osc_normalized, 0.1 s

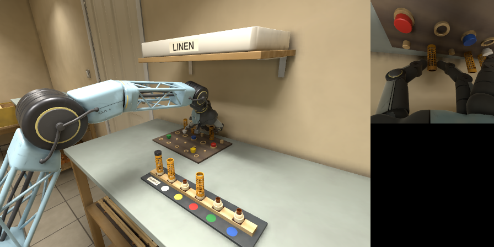R 913 213 69, 56 33 -76, -45 89 6, 22, tips 0 -24 176, 30 123 158, 0 21 178, -30 124 157. Camera 358 -481 416, 48 81 -33, 85 -52 -5

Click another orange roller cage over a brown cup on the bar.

[0.000, 0.000, 0.000, 0.000, 0.000, 0.000, 0.94, 0.000, 0.011, -0.006, 0.000, 0.000, 0.000, 0.000, -0.023, -0.012, 0.000, 0.000, 0.000]
